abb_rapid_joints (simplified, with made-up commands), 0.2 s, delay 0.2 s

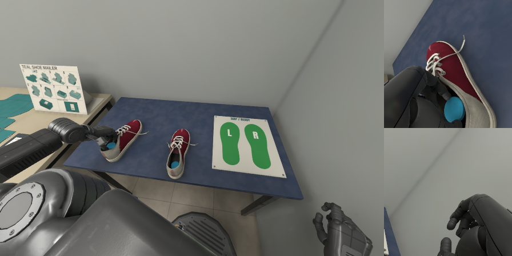R joints -42 12 8 138 -94 -4 108, 333 -266 133, 84 -1 -54, 54 1 84, 5, tips 18 32 107, 18 61 108, 6 43 74, -10 40 66, -21 39 59. L joints 103 129 -114 120 61 -49 8, 203 579 84, -14 15 -98, -97 -21 11, 22, tips 15 -21 125, 15 -71 125, 6 -45 67, -10 -41 59, -22 -40 53. Torso joints 276. Base. Head 29 46. Camera 84 40 604, 57 33 -75, 48 -88 -2
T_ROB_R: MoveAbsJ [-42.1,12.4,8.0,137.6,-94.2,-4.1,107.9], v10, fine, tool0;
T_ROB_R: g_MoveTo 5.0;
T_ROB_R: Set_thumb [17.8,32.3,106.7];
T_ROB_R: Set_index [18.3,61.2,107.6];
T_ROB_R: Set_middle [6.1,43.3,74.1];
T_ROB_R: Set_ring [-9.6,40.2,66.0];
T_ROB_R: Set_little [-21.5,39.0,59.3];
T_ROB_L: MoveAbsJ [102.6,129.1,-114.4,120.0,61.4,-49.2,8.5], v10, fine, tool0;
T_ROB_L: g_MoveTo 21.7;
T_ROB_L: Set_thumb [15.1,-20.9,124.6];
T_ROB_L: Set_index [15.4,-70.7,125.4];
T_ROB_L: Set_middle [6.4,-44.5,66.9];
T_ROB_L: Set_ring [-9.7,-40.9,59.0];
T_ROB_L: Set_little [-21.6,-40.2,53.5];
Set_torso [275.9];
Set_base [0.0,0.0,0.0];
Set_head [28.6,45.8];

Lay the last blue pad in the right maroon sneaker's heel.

T_ROB_R: MoveAbsJ [-42.1,12.1,8.2,137.6,-94.0,-3.8,107.7], v10, fine, tool0;
T_ROB_R: g_MoveTo 4.8;
T_ROB_R: Set_thumb [17.8,32.4,106.7];
T_ROB_R: Set_index [18.5,60.9,107.5];
T_ROB_R: Set_middle [5.7,43.4,73.8];
T_ROB_R: Set_ring [-9.6,40.1,66.0];
T_ROB_R: Set_little [-21.3,38.6,59.8];
T_ROB_L: MoveAbsJ [104.8,128.3,-120.7,116.8,58.2,-45.0,8.8], v150, fine, tool0;
T_ROB_L: g_MoveTo 6.7;
T_ROB_L: Set_thumb [15.1,-24.3,124.1];
T_ROB_L: Set_index [15.4,-68.1,124.9];
T_ROB_L: Set_middle [6.4,-44.5,66.8];
T_ROB_L: Set_ring [-9.8,-41.1,58.9];
T_ROB_L: Set_little [-21.4,-40.2,53.4];
Set_base [0.1,-0.2,0.0];
Set_head [28.5,45.8];
